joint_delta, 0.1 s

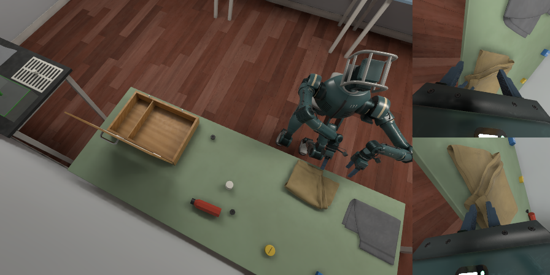R joints 110 -1 -118 108 -136 79 48, 488 64 848, 83 6 -55, 54 -26 80, 22. L joints 78 51 -60 122 67 -96 -27, 473 191 918, 50 -6 -86, 87 1 50, 77. Torso joints 245. Base. Camera 1166 -438 2235, -36 -19 -91, -43 90 -1

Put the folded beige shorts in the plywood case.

R503499504509503508504500 B500500500
